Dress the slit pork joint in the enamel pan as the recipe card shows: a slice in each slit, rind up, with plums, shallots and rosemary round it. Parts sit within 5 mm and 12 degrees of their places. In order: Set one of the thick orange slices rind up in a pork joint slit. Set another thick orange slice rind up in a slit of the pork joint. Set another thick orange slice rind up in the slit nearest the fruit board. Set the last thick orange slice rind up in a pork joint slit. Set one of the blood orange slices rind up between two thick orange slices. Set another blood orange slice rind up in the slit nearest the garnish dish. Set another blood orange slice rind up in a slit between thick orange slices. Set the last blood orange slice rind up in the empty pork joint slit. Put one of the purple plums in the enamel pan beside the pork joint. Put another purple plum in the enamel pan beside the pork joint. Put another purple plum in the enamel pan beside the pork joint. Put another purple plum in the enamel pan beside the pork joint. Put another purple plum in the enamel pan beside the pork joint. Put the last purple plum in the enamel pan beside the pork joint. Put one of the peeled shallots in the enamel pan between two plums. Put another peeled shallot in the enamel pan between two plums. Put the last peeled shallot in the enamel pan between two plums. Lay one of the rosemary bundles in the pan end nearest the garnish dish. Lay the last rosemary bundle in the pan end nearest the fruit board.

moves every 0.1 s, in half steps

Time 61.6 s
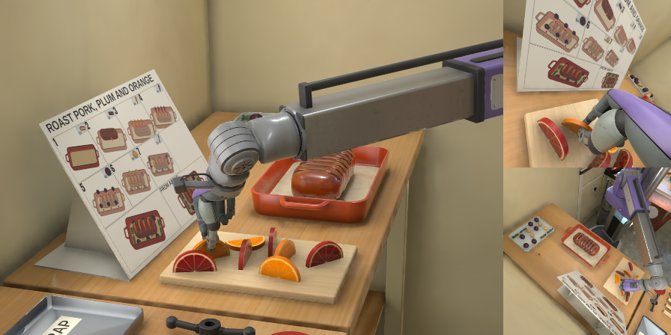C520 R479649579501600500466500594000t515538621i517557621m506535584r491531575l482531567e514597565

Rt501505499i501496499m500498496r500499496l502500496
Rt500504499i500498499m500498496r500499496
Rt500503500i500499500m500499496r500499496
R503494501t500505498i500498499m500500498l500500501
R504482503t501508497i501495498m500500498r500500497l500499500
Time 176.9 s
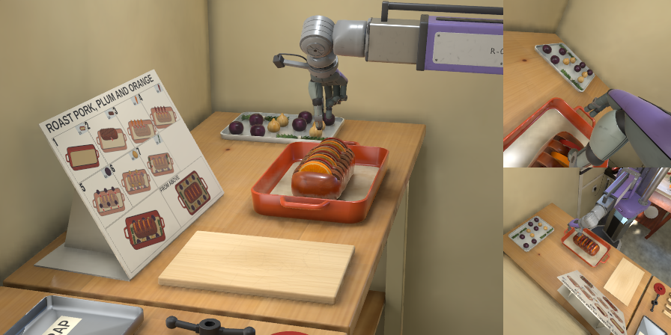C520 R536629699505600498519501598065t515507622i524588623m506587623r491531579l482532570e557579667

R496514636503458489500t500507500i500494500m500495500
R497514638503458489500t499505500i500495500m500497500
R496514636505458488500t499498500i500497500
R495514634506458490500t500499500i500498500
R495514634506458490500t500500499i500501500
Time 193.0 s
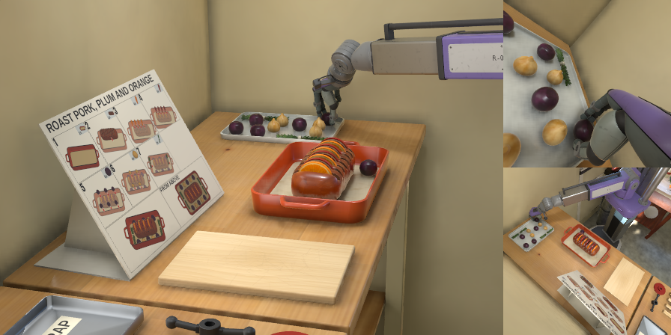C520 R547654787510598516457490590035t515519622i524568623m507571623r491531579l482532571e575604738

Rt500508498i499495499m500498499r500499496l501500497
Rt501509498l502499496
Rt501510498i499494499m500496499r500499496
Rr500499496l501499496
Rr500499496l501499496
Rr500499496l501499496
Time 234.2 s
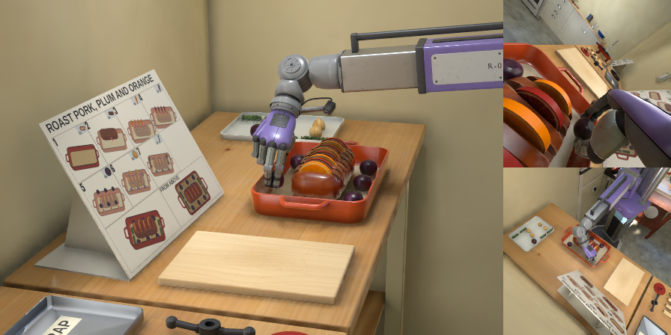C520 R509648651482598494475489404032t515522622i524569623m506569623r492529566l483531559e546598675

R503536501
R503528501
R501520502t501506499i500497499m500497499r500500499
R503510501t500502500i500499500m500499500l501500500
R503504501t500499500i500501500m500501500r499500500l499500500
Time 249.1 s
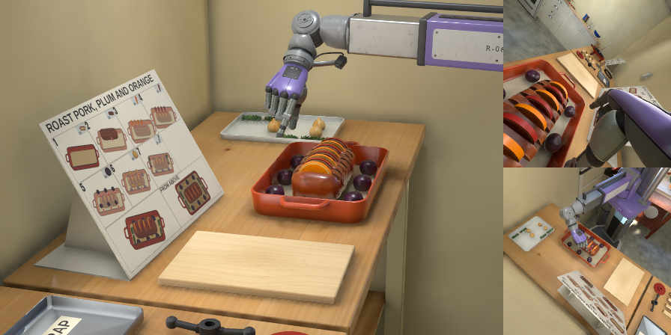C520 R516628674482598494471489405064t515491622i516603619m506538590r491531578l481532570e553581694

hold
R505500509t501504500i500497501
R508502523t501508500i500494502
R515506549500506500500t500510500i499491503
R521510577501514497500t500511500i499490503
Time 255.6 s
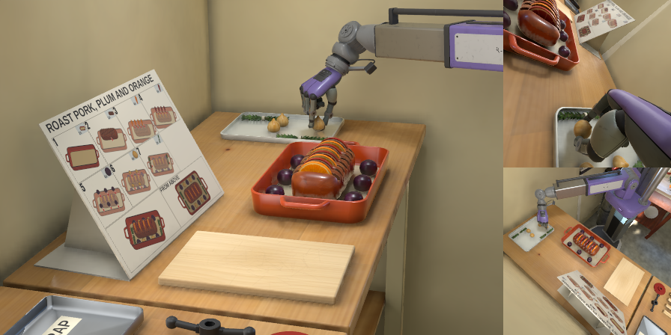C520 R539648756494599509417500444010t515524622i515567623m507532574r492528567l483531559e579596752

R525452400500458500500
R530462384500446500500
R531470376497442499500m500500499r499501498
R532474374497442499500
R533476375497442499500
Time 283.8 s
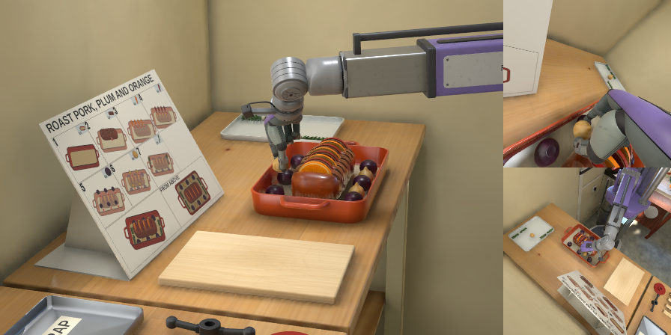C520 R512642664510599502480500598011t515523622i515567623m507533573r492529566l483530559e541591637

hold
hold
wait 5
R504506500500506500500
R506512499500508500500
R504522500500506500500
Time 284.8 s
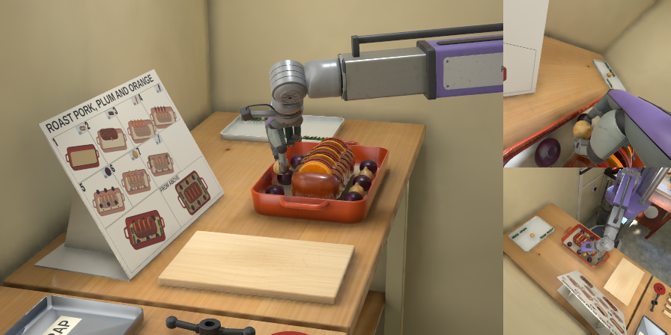C520 R512644664510599502484500599011t515523622i515567623m507533573r492529566l483530559e541592637

R503528501
R501532502
R501530502
R503526501
R503518501t501507498i500495499
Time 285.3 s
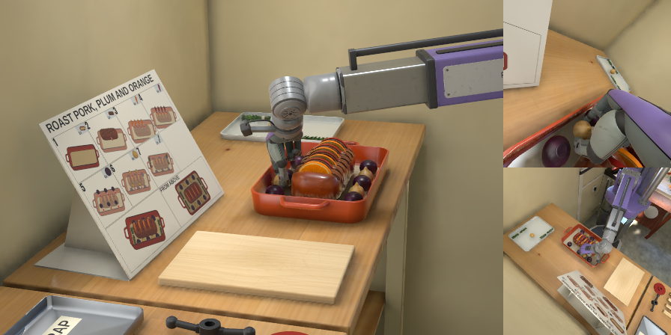C520 R512652664511599502484500599011t515523622i515567623m507533573r492529566l483530559e540598637

R503508501t500502500i500498500r500500499
R503504501t500499500i500501500r500500499l501500500
Rr499500500l499500500
R502500499i500501500r499500500l500500501
R500500500t500499500i500501500r500500499l500500501
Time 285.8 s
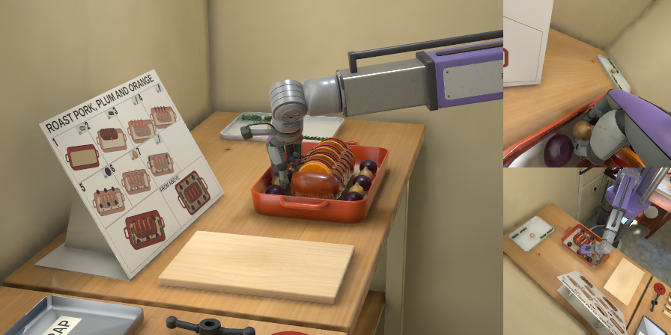C520 R512653664510599502484500599014t516521622i515568623m507533573r492529566l482530559e541600637

R501502502t500497500i500503500r501500500l501500500
R503500501t500496500i500505500
R503496501t500498500i500506500m500500504r500500503l501500503
Rt500501500m500500506r499500503l500501506
Rt500502500m500501505r499500503
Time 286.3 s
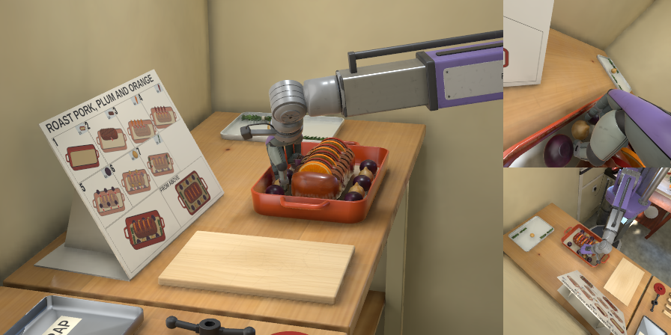C520 R512653664510599502484500599019t515519622i515574623m507533577r492529569l482531562e540600637

Rt500502500m500501503r499500503
Rm500501503r500501503l500501502
Rm500501503r500501503l500501502
R503490501m500501503r500501503l500501502
R503474501m500501503r499501503l500501502
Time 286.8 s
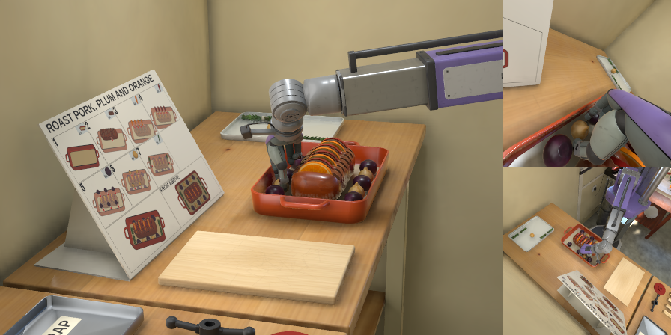C520 R512652664510599502484500599019t516520622i515575623m507534581r492530574l482532565e540599637

R502452512i500499500m499501503r499501504l500501505
R501428531m499501503
R501426565m500501503l500500504
R502442604m500501503l500500501
R502470631498500501500t500499500i500502500l500500501
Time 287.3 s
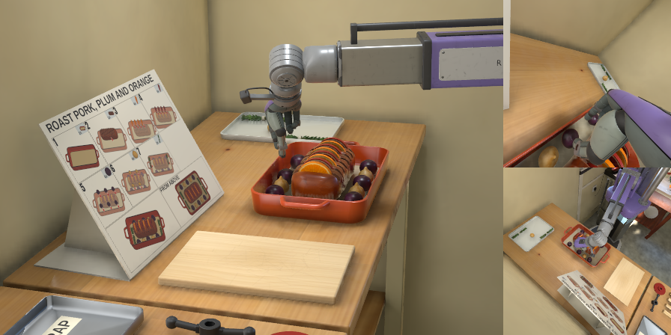C520 R512638679510599501484501599019t516520622i515574623m506536586r491531578l482532570e540587647

R502490642497500504500
R502500642
R502504642499500503500
R502506642499500503500
R501506645499500503500
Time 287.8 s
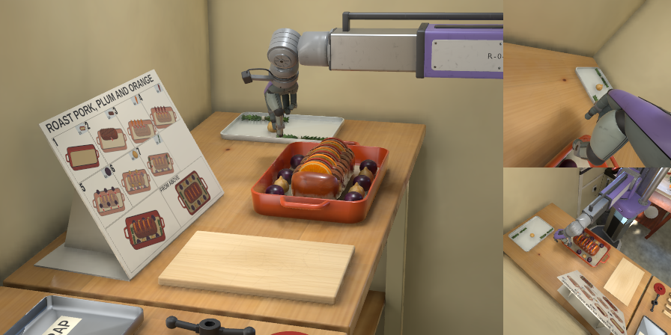C520 R512638714509600498484503599021t515519622i515576623m506536587r491531578l482532570e540586678

R501506645499500503500
R502506647499500503500
R503508644499500503500
R503508644499500503500
R501508640499500503500
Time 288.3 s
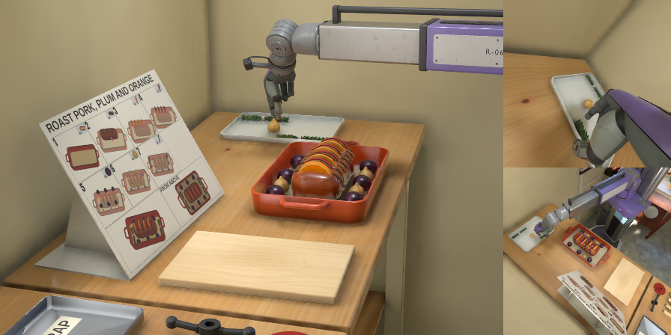C520 R512640750507600496484505599021t515519622i515576623m506536587r491531578l482532570e539588710

R502510633499500503500
R502514617
R501516590
R501516561501500502500
R503516535
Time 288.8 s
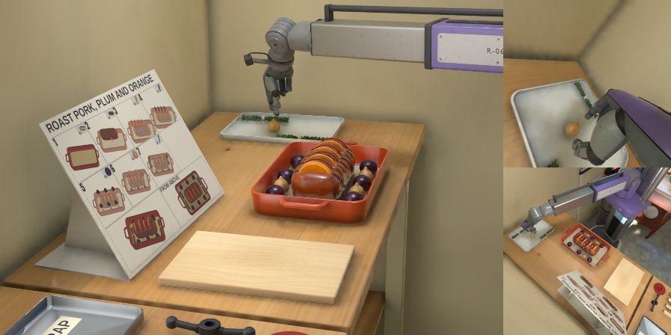C520 R512644774506600495484506598021t515519622i515576623m506536587r491531578l482532570e537591734

R502512517
hold
hold
hold
hold
R503498501
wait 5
R504496498
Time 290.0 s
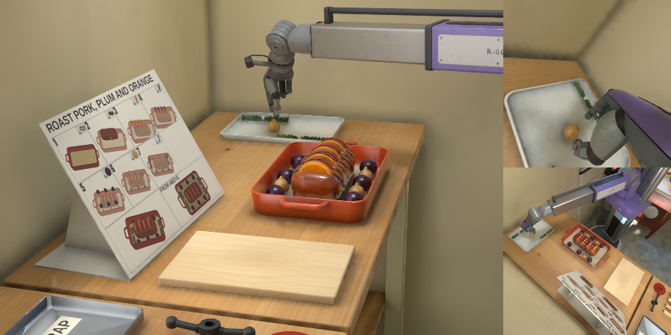C520 R512646775506600496484505599021t515519622i515576623m506536587r491531578l482532570e538592736

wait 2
R502498499
hold
R502498499
R500504500
R497512499
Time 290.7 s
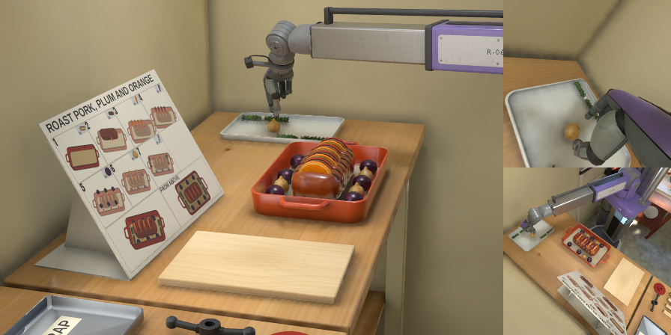C520 R512646775506600496484505599021t515519622i515576623m506536587r491531578l482532570e538592736

R495524498
R497536499
R502540499
R504532500
R503520501
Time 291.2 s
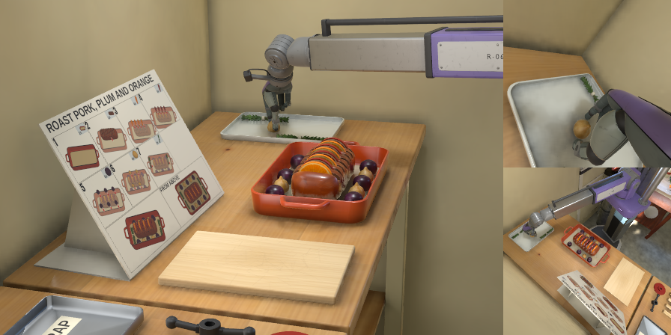C520 R511655775506600496484505599021t515519622i515576623m506536587r491531578l482532570e537600735

hold
hold
Rt500502500i500498500
R502498499
Rt500507499i500494500m500499498r500499498l501500499
Rt499501500i499499500m500501500r500500499l501500501
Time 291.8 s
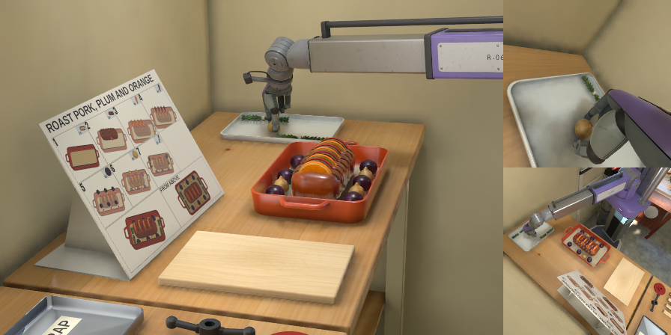C520 R511656775506600496484505599017t516522622i516573623m506536586r491531578l482532570e537601736

Rt500503500i500497500m500501500
Rt500507499i500492499m500499498r500500497l501500499
Rt501508498i501491499m500498496r500499496l501499496
Rt501508498i501492499m500498496l502499496
Rt500508498m500498496r500499496l502499496
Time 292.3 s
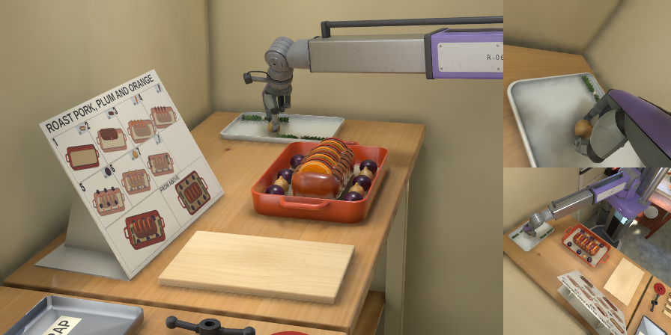C520 R511656775506600496484505599012t516525622i515570623m506535583r491530575l483531566e537601736

Rm500498496r500499496l501499496
Rm500499496r500499496l501499496
Rm500499496r500499496l501500497
R502488499m500499496r500499496
R504472498m500499496r500499496l500501498
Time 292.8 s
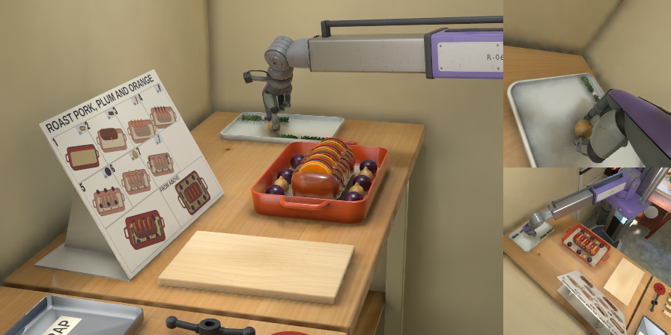C520 R511654775506600496484505599010t515525622i516570623m506533577r491529570l484530561e537600736

R506456477
R507448442m500500497r500500496
R510448406
R513458377
R514470363
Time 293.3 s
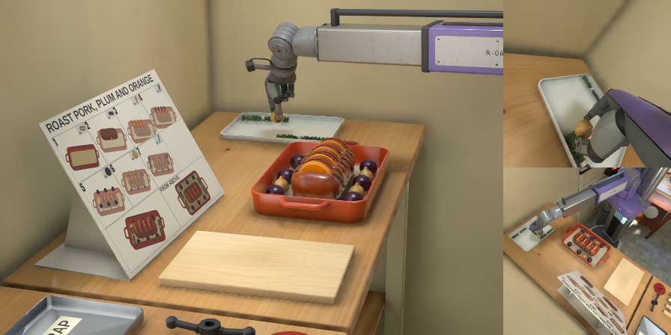C520 R512644758506600496484505599010t515526622i516570623m507533573r492529567l483531559e539591720

R515476355500498500500
R516480357
R516482357497498499500
R515482355497498499500
R516484357
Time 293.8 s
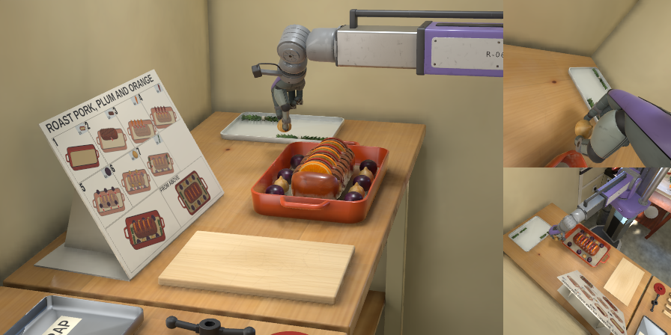C520 R516639718506600497482504598010t515525622i516570623m507533573r492529567l483531559e545587688

R514488358
R514494363497498499500t502507499r500500497
R512502380
R510514408
R507522442
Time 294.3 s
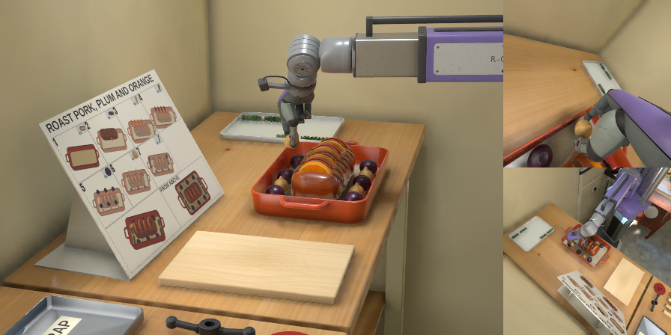C520 R519640689506600496481505598010t516526622i516570623m507533573r492529566l483531558e550587662

R504522470
R503516489
R502508499
hold
hold
hold
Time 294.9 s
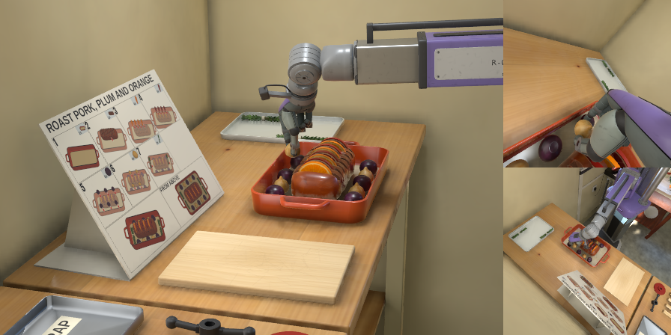C520 R519643687506600496481506598010t516526622i516570623m507533573r492529566l483531558e550589659

hold
hold
hold
Rt499507498r500501498
hold
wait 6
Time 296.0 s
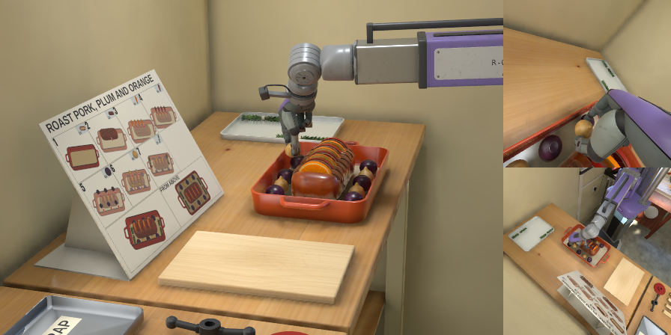C520 R519643687506600496481506598010t515526622i516570623m507533573r492529566l483531558e550589659

R504504503
R505512502
R505522502
R504528500t501507498
R503534501
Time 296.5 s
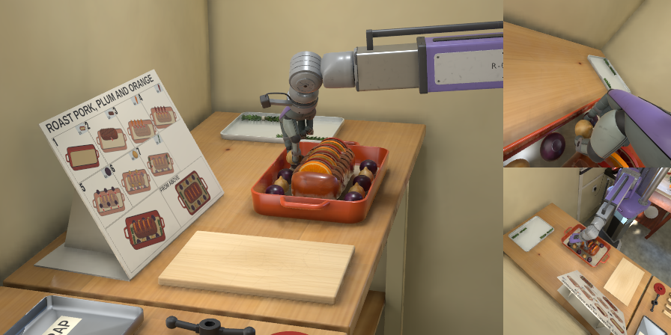C520 R520648687506600496481506598010t515526622i516570623m507533573r492529566l483531558e550593659

R501532502
R501526502
R503518501t501505499i500494499
R503508501t500502500i500498500r500500499l501500500
R503502501t500499500i500501500r500499500l500500501
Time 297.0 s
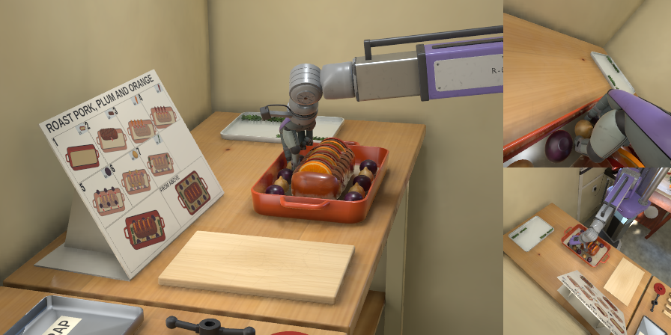C520 R520653687506600496481505598011t515525622i515570623m507533573r492529566l483531558e550598659

R503500501r499500500l500500501
R503502501t500499500i500501500r500500499l500500501
Rt500499500r500500499l501500500
Rt500497500i500502500m500500502r500500501l500500502
Rt500498500
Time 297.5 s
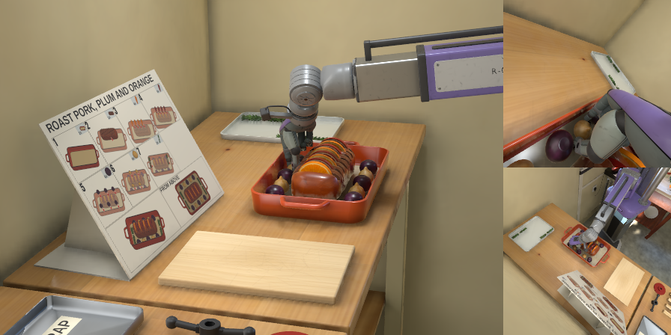C520 R520654687506600496481505598015t515523622i515572623m507533574r492529567l482531559e550599659

Rm500501503r500500503
Rm500502507r500502505l500501504
Rm500502507r499502505l500501508
Rm500502507r499502507l500501508
Rm500501505r499500505l500500505
